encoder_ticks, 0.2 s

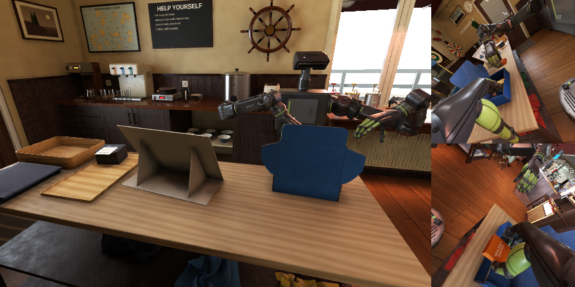R joints 86 37 -68 102 101 -74 -27, 450 -47 153, 11 0 -99, 1 100 0, 45, tips 16 15 125, 21 75 125, 4 75 125, -13 74 122, -27 71 109. L joints 51 67 -20 107 118 -88 -37, 392 272 190, 5 -20 -98, -24 95 -21, 96, tips 15 12 123, 21 -106 124, 4 -107 125, -13 -107 121, -28 -104 102. Torso joints 322. Base. Camera 1456 -97 518, -89 -28 -36, -30 96 -1
3026,2466,1277,3205,3200,1207,1741,45,16,15,125,21,75,125,4,75,125,-13,74,122,-27,71,109,2627,2815,1820,3266,3388,1050,1630,96,15,12,123,21,-106,124,4,-107,125,-13,-107,121,-28,-104,102,322,0,0,2048

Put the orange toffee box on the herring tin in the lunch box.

3025,2469,1278,3207,3202,1207,1740,30,15,27,123,21,69,124,4,70,124,-12,73,122,-27,71,109,2629,2814,1819,3268,3387,1050,1633,96,15,13,123,21,-106,124,4,-107,125,-13,-107,121,-28,-104,102,322,-2,19,2045
